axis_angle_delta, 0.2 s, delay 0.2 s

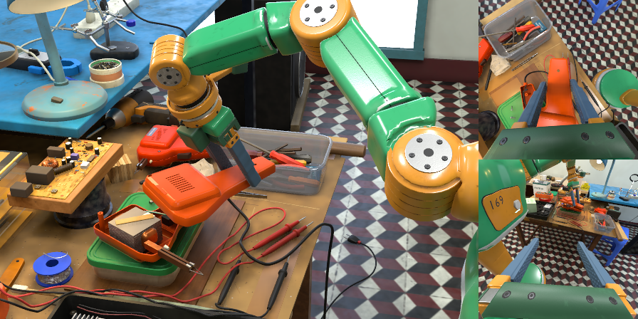R 300 -92 867, -17 91 -38, 98 18 0, 80. L 330 436 770, 39 -26 -88, -53 -85 2, 49. Camera -532 213 1280, 85 22 -48, 23 -97 -3

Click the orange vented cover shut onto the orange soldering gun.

right rotation: 0.45 -0.89 -0.05 0.1
left position: -0.2 3.0 -0.6; rotation: 0.11 0.03 0.99 14.0; gripper: 3.9
